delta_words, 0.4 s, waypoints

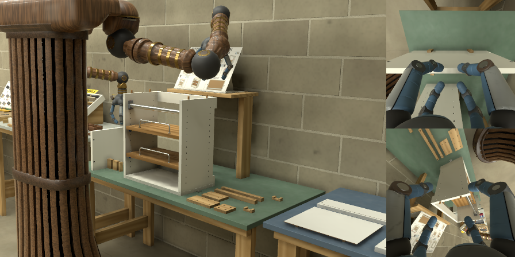R 84 78 2129, -13 90 42, -89 -29 35, 120, tips 0 -70 179, 70 0 179, 0 70 179, -69 0 179. L -452 437 2859, 0 100 0, -3 0 100, 54, tips 0 37 178, 37 0 179, 0 -37 178, -37 0 178. Base. Camera 726, 0 16 99, 100 -2 0

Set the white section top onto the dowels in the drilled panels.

R right 0 open 1t500500500i500500500m500500500r500500500 L left 1 down 142 near 2 cw 1 close 1i500500500m500500500r500500500 B500500500
